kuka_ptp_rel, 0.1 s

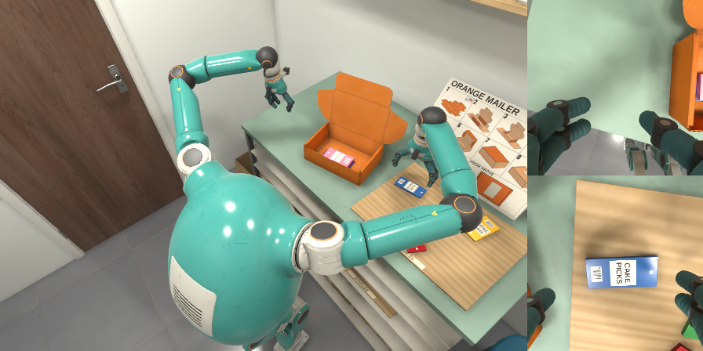R joints 101 68 -64 86 -86 96 -44, 565 -264 85, 0 1 -100, -7 -100 -1, 114, tips 0 -66 145, 12 64 147, -12 65 146. L joints 128 83 -85 107 -77 87 -39, 513 255 187, 21 -1 -98, -2 -100 0, 45, tips 0 31 146, 12 -31 146, -12 -31 147. Torso joints 412. Base. Camera -252 -439 979, 43 50 -75, 65 -75 -12

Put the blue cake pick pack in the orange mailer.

R: PTP_REL {A1 -0.20, A2 -0.02, A3 -0.03, A4 0.09, A5 -0.11, A6 -0.20, A7 0.04}
R: GRIP(115.8)
R: SET_thumb({thumb_x 0.0, thumb_y -1.1, thumb_z -0.2})
R: SET_index({index_x 0.0, index_y 1.6, index_z 0.1})
R: SET_middle({middle_x 0.0, middle_y 1.3, middle_z -0.5})
L: GRIP(45.5)
